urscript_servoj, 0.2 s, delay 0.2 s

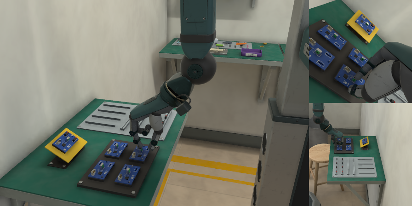R joints 94 55 129 -41 1, 45 -430 37, 1 -1 -100, -8 -100 1, 5, tips 15 33 124, 15 62 126, 7 43 74. Torso joints 755. Base. Camera 639 -259 427, -88 -22 -41, -24 97 0
servoj([1.6408, 0.9526, 2.2471, -0.7122, 0.0123])
rq_move(242)
set_thumb([0.015, 0.033, 0.124])
set_index([0.015, 0.062, 0.126])
set_middle([0.007, 0.043, 0.074])
set_torso([0.755])
set_base([0.000, 0.000, 0.0000])

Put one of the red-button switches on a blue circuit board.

servoj([1.6401, 0.8725, 2.2813, -0.6530, 0.0045])
rq_move(244)
set_thumb([0.015, 0.032, 0.124])
set_base([0.000, 0.000, 0.0003])
